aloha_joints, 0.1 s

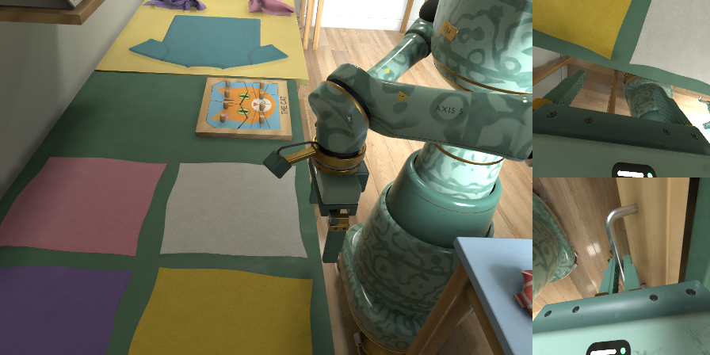R joints 4 -3 -37 68 143 66 121, 344 -47 681, 34 -2 -94, 94 -5 35, 10. L joints 32 46 -42 87 84 -102 57, 438 351 863, -1 0 -100, 0 -100 0, 110. Torso joints 430. Base. Camera 577 760 1307, -9 -76 -65, -100 7 5
[0.561, 0.799, -0.736, 1.516, 1.468, -1.784, 0.998, 1.00, 0.066, -0.061, -0.648, 1.188, 2.502, 1.148, 2.107, 0.09, 0.430, 0.000, 0.000, 0.000]

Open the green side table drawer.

[0.560, 0.800, -0.737, 1.519, 1.468, -1.784, 1.000, 1.00, 0.046, -0.055, -0.645, 1.211, 2.503, 1.157, 2.105, 0.07, 0.430, 0.000, 0.000, 0.000]
